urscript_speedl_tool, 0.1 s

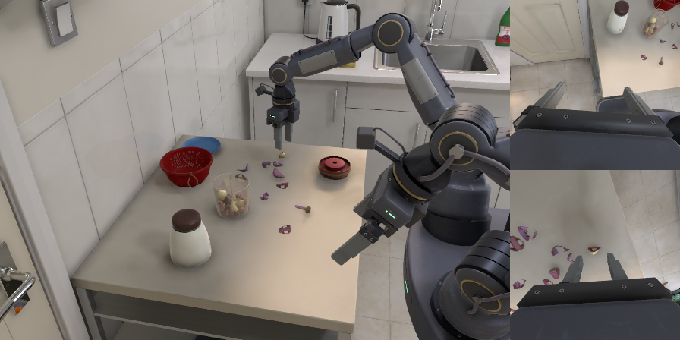R 64 675 1238, 0 100 0, 58 0 81, 46. L 134 459 548, -49 84 24, 43 0 90, 110. Base. Camera 1610, -2 53 85, 100 3 0

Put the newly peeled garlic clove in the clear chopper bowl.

speedl(in_tool([0.001, 0.001, 0.017, 0.09, 0.00, -0.35]), a=5) # right
rq_move(148) # right
speedl(in_tool([0.000, 0.000, 0.000, 0.00, 0.00, 0.00]), a=5) # left
rq_move(0) # left
set_base([0.000, 0.000, 0.00])
